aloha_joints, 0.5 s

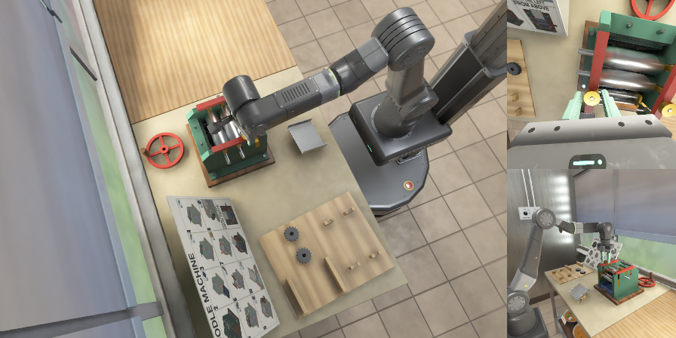R joints -2 34 60 0 85 -12, 621 -43 203, 0 1 -100, 25 -97 0, 37. Torso joints 291. Base. Camera 729 362 1144, -9 -30 -95, -93 37 -3
[-0.038, 0.600, 1.046, 0.005, 1.490, -0.215, 0.34, 0.291, 0.000, 0.000, 0.000]

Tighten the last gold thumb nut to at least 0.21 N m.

[-0.040, 0.604, 1.042, 0.000, 1.494, -1.328, 0.34, 0.291, 0.000, 0.000, 0.000]
